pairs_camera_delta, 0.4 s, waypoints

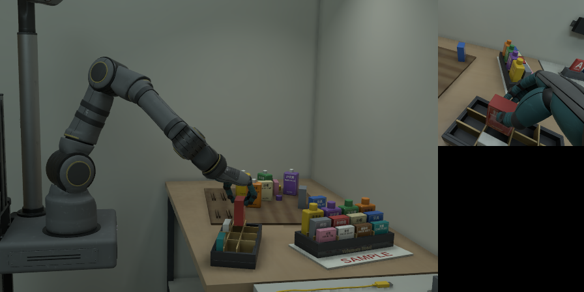R 53 135 1341, 9 78 62, 99 3 -17, 20, tips 12 23 104, 18 55 105, 4 56 105. Base. Camera 470, 2 -99 -16

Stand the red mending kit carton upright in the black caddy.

position x=-2 y=+6 z=-2 rotation rx=+0.2 ry=-0.6 rz=+0.5 grip=-15 thumb thumb_x=+0 thumb_y=+8 thumb_z=-2 index index_x=+0 index_y=-5 index_z=-1 middle middle_x=+0 middle_y=-2 middle_z=-1 | base forward=+0 left=+0 turn_left=+0.0
